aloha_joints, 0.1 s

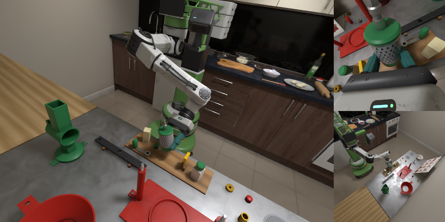R joints -2 99 -111 101 -134 89 125, 819 315 85, 79 -8 -61, -19 -97 -12, 55. Torso joints 381. Base. Camera 1241 504 547, -74 -38 -56, -53 83 14
[-0.038, 1.728, -1.933, 1.755, -2.345, 1.545, 2.189, 0.58, 0.381, 0.000, 0.000, 0.000]

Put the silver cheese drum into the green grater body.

[0.121, 1.746, -1.798, 1.737, -2.202, 1.410, 2.127, 0.48, 0.381, 0.000, 0.000, 0.000]
